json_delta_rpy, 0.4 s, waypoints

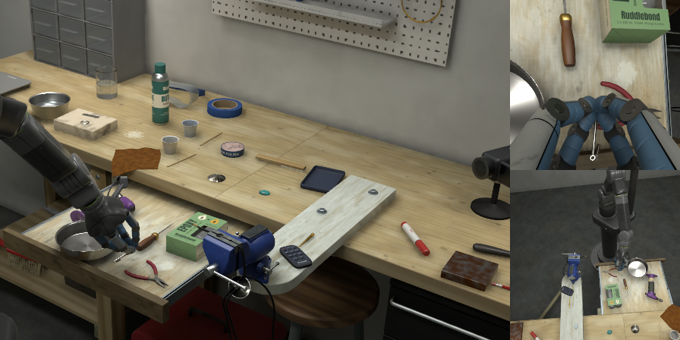R 377 408 60, 49 22 -85, 9 -98 -20, 4, tips 0 -8 148, 8 0 147, 1 11 147, -9 0 148. Camera 308 -1210 1049, 19 88 -44, 98 -20 4

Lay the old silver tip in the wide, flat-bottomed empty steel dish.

{"arm": {"position": {"x": -40.2, "y": 43.0, "z": 35.8}, "rotation": {"roll": 4.7, "pitch": 3.3, "yaw": -4.8}, "grip": 0.00, "thumb": {"thumb_x": 0.0, "thumb_y": 5.8, "thumb_z": -2.8}, "index": {"index_x": -6.0, "index_y": 0.0, "index_z": -3.1}, "middle": {"middle_x": -1.1, "middle_y": -7.2, "middle_z": -3.3}, "ring": {"ring_x": 6.4, "ring_y": 0.5, "ring_z": -3.6}}}
